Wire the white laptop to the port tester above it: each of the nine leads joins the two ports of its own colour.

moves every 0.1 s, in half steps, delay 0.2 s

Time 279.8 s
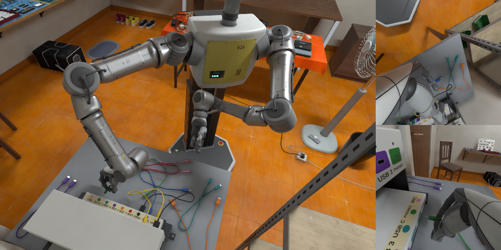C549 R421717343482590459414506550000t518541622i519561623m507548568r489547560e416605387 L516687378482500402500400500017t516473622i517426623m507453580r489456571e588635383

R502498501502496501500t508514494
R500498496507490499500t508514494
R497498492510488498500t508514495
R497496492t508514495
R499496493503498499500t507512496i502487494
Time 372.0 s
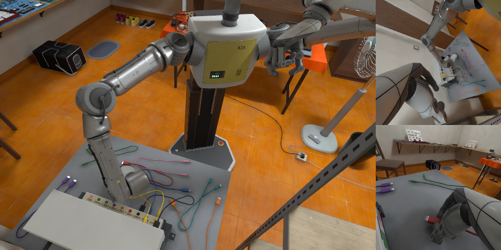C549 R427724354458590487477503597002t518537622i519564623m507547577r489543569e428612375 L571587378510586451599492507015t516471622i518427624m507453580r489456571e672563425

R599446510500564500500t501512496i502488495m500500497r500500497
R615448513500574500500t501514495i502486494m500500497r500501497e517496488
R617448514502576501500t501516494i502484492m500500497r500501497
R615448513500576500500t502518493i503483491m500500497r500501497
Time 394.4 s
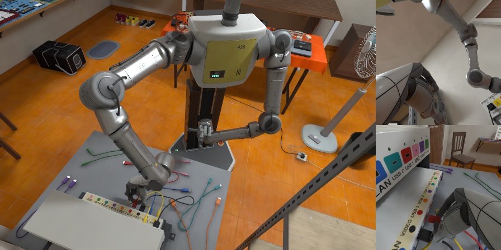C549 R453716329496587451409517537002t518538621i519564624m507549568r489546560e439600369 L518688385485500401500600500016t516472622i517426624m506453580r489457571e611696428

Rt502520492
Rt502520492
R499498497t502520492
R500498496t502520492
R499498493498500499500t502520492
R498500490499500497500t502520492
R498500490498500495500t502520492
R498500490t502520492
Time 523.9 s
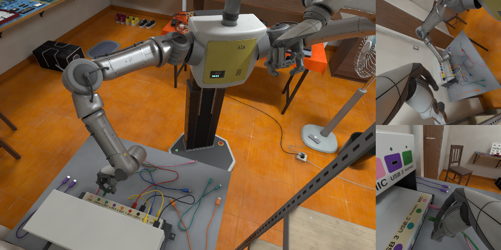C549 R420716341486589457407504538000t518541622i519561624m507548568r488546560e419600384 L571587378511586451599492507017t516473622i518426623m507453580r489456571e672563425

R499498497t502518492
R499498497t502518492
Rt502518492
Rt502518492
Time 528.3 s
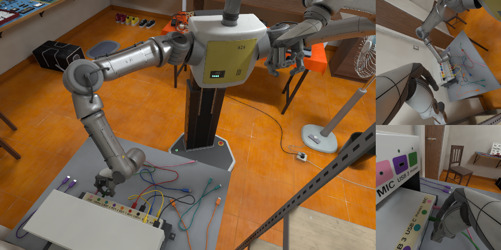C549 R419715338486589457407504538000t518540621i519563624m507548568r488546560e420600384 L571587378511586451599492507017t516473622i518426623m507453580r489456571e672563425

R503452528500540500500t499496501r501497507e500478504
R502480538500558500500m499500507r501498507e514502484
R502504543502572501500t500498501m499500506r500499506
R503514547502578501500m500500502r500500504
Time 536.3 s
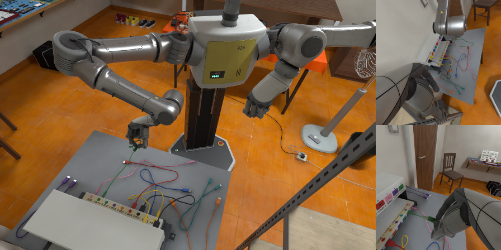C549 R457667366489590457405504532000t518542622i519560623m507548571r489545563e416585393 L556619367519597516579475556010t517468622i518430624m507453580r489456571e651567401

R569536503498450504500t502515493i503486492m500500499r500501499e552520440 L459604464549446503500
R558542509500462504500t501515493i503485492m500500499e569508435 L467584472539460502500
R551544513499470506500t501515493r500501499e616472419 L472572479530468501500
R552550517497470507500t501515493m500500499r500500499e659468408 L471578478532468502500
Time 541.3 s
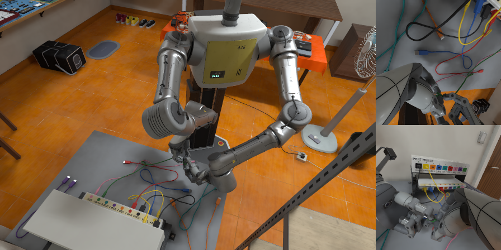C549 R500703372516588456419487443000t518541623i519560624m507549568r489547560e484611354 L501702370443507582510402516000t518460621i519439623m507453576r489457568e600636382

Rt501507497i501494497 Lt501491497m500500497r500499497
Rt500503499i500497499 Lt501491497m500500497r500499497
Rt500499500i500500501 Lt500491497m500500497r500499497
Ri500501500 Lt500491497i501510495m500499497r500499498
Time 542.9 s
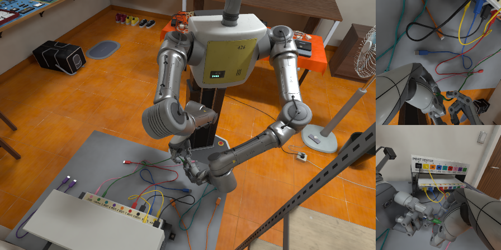C549 R499703372516589456419487443009t517532622i518569624m507547579r489544571e484611354 L501702370443508582510402516000t518459621i519439624m507451567r489453560e600636382

R504504502499516502500e525494498 L504500502512500508500t500491497e490526508
R504504500499516502500e525494498 L504500502511500509500t500491497
L502498501t500491497
Lt500491497
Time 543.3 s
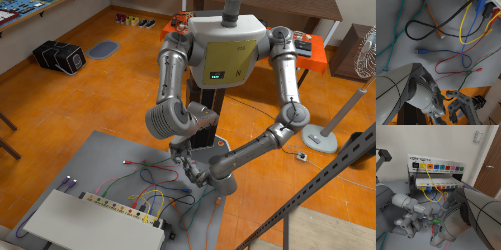C549 R500703372513588455415486449009t517532622i518569624m507547580r489543571e487611354 L502702370442502582513401511000t518459622i519439624m507451567r489453560e600639382

Lt500491497
R500498504 Lt500491497
Lt500491497
R504498502500498500500t500502501i500497500 Lt500491497
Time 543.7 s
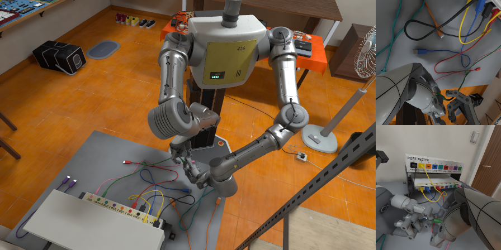C549 R500704372512588455414486450009t517532622i518569624m507547580r489543571e489610354 L501702370442500582514402510000t518459622i519439624m507451567r489453560e600640383

R503498499502496501500t501504501i501495500 Lt500491497
R503498499504494502500t501505500i501494500 Lt500491497
Rt501506500i501494500 Lt500491497
Rt501506500i500494500 Lt500491497
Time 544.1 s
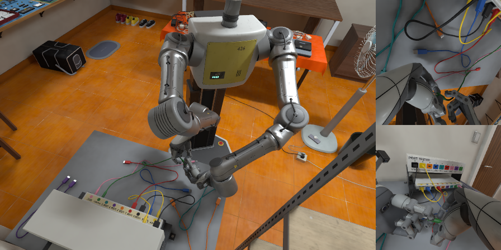C549 R500704372513589456415486448005t517535623i519565624m507547580r489543571e489610354 L502702370442500582514402510000t518459622i519439624m507451567r489453560e600640383

Rt501505500i500494500 Lt500491497
Rt500503499i500496498 Lt500491497
Rt501507497i502492495m500500497r500500498 Lt500491497
Rt501512495i502489493r500500497 Lt500491497
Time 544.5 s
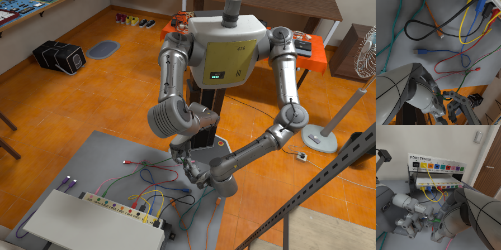C549 R500704372513589457416487447000t518539623i519561625m507547580r489543571e489609354 L502702370442500582514402510000t518459622i519439624m507451567r489453560e600640383

Rt501512495m500500496r500500497 Lt499491497
Rt501513495i502488494m500500497r500500497 Lt499491497
Rt501513495m500500497r500500497 Lt499494498i501507497
Rt501513495m500500497r500500497 Lt500499499i500502499
Rt501513495i503487493m500500497r500501497 Lt500501500i500499500
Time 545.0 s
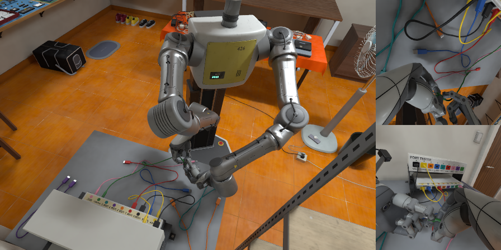C549 R500704372513589457416487447000t518540622i519560624m507547576r489544567e489609354 L501702370442500582514402510000t518459622i519439624m507451567r489453560e600640383

Rt501513495m500500497r500501497
Rt501513495m500500497r500501497 Lt500501500i500499500
Rt501512495m500500497 Li500499500
Rt501512495m500501497r500501498 Lt499503500i499496500
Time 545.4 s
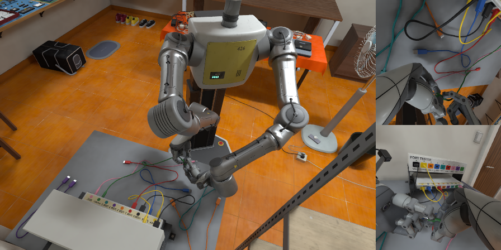C549 R500704372513589457416487447000t518541622i521561624m507548572r489544563e489609354 L502702370442500582514402510001t518461622i519437624m507451567r489453560e600640383

Rt501512495 Lt499508500i499493500m500501505r500502504
Rt501512496r500502499 Lt498512500i499491500m500502508r500501505
Lt499508500m500502508r500501506
Lt500503500m500500506r500501506
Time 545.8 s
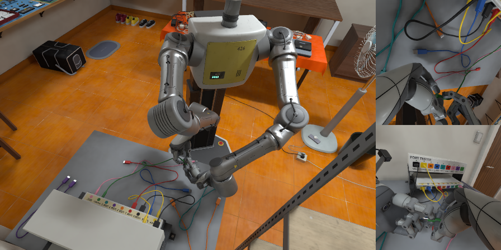C549 R500704372513589457416487447000t518541622i522561624m507548568r489546560e489609354 L501702370442500582514402510007t517465622i518433624m507452569r489454561e600640383

Lm500500505
Lr500501504
Lr500501502
L504498502
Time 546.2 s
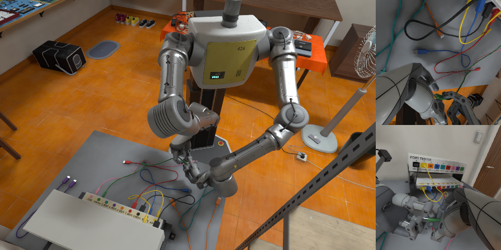C549 R500704372513589457416487447000t518541622i522561624m507549568r489547560e489609354 L501702370442500582514402510016t516473622i517427624m507453578r489456569e600640383

L506498496
L513498486
L520498476
R501494503 L528498469
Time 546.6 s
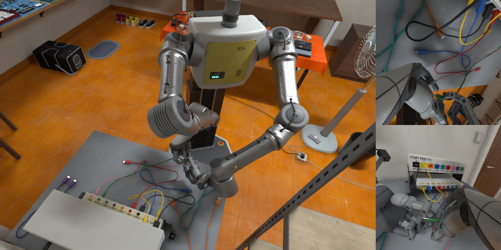C549 R500704372513589457416487447000t518541622i522561624m507549568r489547560e489609354 L502702369442500582514402510016t516472622i517427624m507453580r489457571e600641383

R501482503 L528498467
R501468503 L528492469498502499500
R497458501 L528480473489506499500
R487452499500504500500 L537462473478514501500
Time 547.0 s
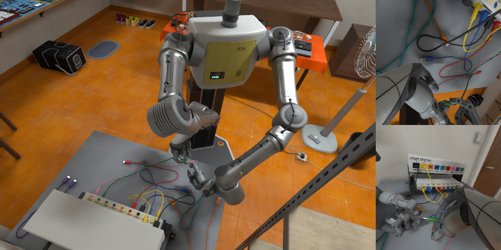C549 R500702371513589457416487447000t518541622i522561624m507549568r489547560e488608354 L507702362442500582514402510016t516472622i517427624m507453580r489457571e599641383

R465450490501510498500 L555434466464524501500e531432481
R438454478502518496500 L570410462453532501500e546408477
R409466467502526496500 L576392469447536500500e568392485
R390476461502532496500t503513495i500487493 L574380483445538501500e579388495
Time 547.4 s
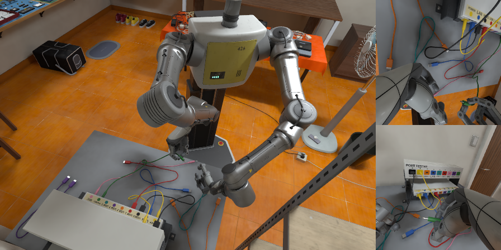C549 R495692370512589457414488451000t518541622i522560624m507548568r489547560e482597355 L517693355453516587517405526016t516472622i517427624m507453580r489457571e602633381

R385482458502534495500e330448574 L570372501445540501500e582384504
R387482459502534495500e299478602 L565370517446540502500e582386518
R384484460501534494500e307500623 L560372532446540502500e582390527
R380480458500534496500e342504623 L554366540446540502500e577390538
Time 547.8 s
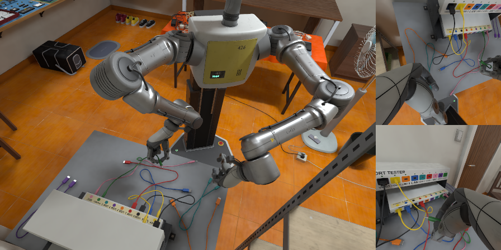C549 R472688361506590457405492471000t518541622i519561624m507548568r489547560e454582365 L532671352476551583528422556016t516472622i517427624m507453580r489457571e619609379

R382482459500532496500e379510614 L553370547445546501500e570402545
R385480458498532495500e409508602 L553370547443554500500e565410550
R384482456498534495500 L554372549442562498500e561418554
R384482456498534495500 L554374551443566496500e559430558
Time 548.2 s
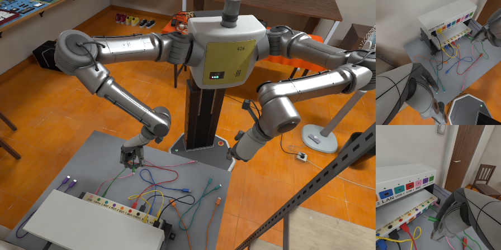C549 R447685352499590457400496494000t518541622i519561624m507548568r489547560e419583390 L544645359498580559549449571016t516472622i517427624m507453580r489457571e636586387

R384482456498534495500 L554374551443568496500e561440563
R385482458497534497500 L554376551443568496500e565450569
R385482458497534497500 L557376553440568497500e571462576
R393490460497530497500 L557380553442566498500e573474580
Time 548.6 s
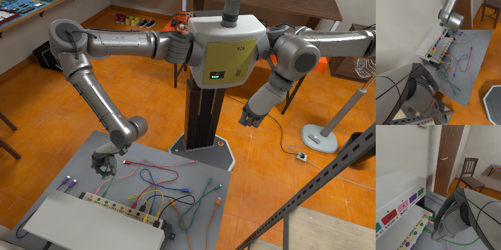C549 R423682342493590458402501519000t518541622i519561624m507548568r489547560e408583406 L556620367518597515579476557016t516472622i517427624m507453580r489457571e650569400

R418510467497522497500 L557388548444562497500
R448528474498514499500 L552402541452556495500
R475536482 L539428529466542498500
R493532490499502502500 L525456518479526497500
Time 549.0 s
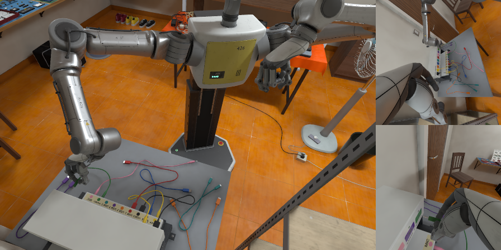C549 R402682335488590459407504537000t518541622i519561624m507548568r489547560e406583408 L567596375516592465597491522016t516472622i517427624m507453580r489457571e665563417

R502518496 L512480508492512498500
hold
R503498503
L502498505
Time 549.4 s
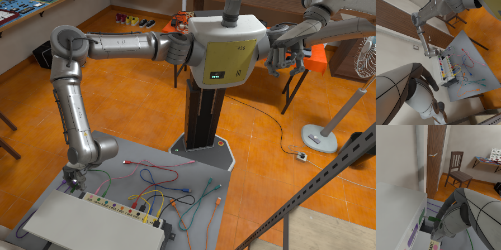C549 R400688332486590459408504539000t518541622i519561624m507548568r489547560e408586403 L571588377510586450599492507016t516472622i517427624m507453580r489457571e672563425

hold
hold
R504496502
R504496502 L503500503
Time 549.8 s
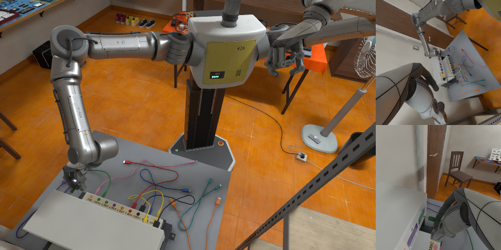C549 R400688332486590459408504539000t518541622i519561624m507548568r489547560e408586403 L571587378511586450599492507016t516472622i517427624m507453580r489457571e672563425

hold
hold
R499496502501502498500
R497498501503502499500t503515494i503485492
R497498501
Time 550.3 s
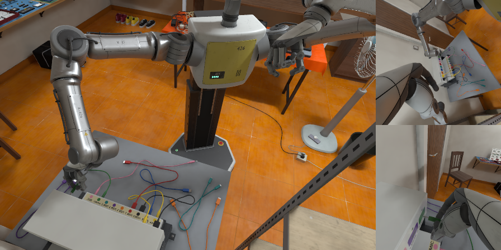C549 R401688332486590459408504539000t518541622i519561624m507548568r489547560e408586403 L571588378511586451599492507016t516472622i517427624m507453580r489457571e672564426

R498498499
R499496497
R500496496
hold
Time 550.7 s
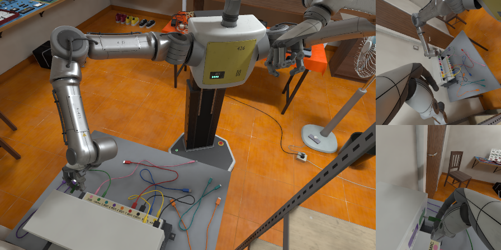C549 R400688332487591460408504539000t518541622i519561624m507548568r489547560e409586403 L571588378511586451599492507016t516472622i517427624m507453580r489457571e672564426

hold
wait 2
Rt503517493i503483490
R500496500t503518492i503481489
R501496498t503518492
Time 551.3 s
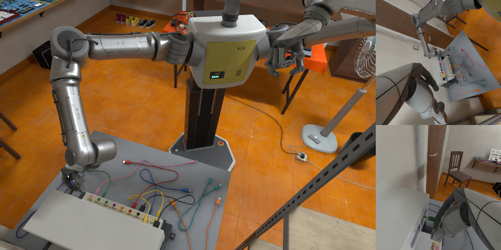C549 R400688331486591460408504539000t518541622i519561624m507548568r489547560e409586402 L571588378511586451599492507016t516472622i517427624m507453580r489457571e672564426

R502498496t503518492i503481489
R501498498
hold
hold
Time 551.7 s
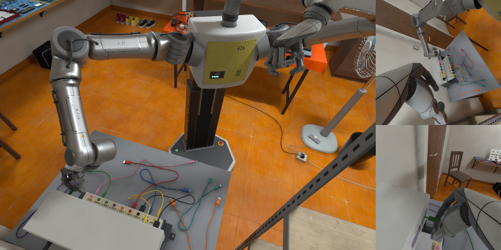C549 R400688331486591460408504539000t518541622i519561624m507548568r489547560e409586402 L571587378511586450599492507016t516472622i517427624m507453580r489457571e672564426

hold
R499496497t504521490i505478486
R499498493t504528486i506473481
R500498491t505529485i507472479
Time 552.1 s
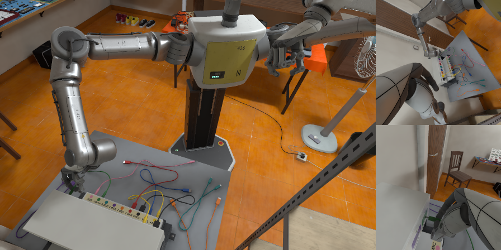C549 R400688331487591460408504539000t518541622i519561624m507548568r489547560e409586402 L571588378511586451599492507016t516472622i517427624m507453580r489457571e672564425

R500498491t505528485
R499498493t504528486
R498498490t504528486
R496498489t504528487
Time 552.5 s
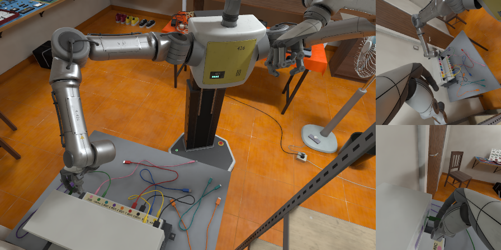C549 R399688329486591460408504540000t518542621i519561623m507548568r489547560e410587401 L571587378511586450599492507016t516472622i517427624m507453580r489457571e672564425

R497498488t504528487
R496498485t504528486
R497498483t504528486
Rt504528486
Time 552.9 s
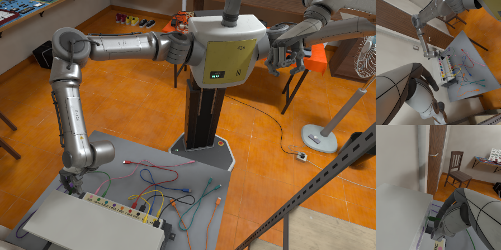C549 R399688329486591460408504540000t518542621i519560623m507548568r489547560e410587400 L571587378511586450599492507016t516472622i517427624m507453580r489457571e672564425

R499496493t503528486
R501496498t503528486
R503496503t503528486
R503496503t503528486
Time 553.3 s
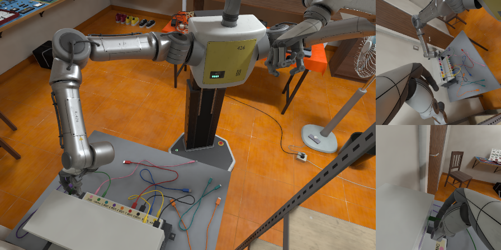C549 R399688328486591460408504540000t518542621i519560623m507548568r489547560e410587400 L571587378511586450599492507016t516472622i517427624m507453580r489457571e672564425

Rt503528486
Rt503528486
Rt503528486
Rt502522490i505477486
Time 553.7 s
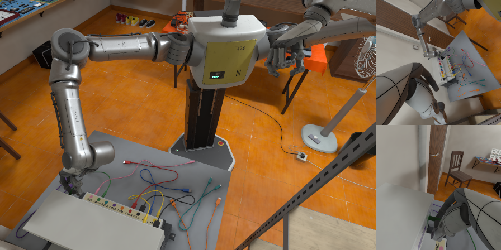C549 R399688328487591460408504539000t518542621i519561623m507548568r489547560e410587401 L571588378511586451599492507016t516472622i517427624m507453580r489457571e672564425

Rt501508497i502492496
Rt500499500i500499500
Ri500500499
R501494503i500500499
R503480503t500500499i500500499
R507464503500504500500t500498499i500502499
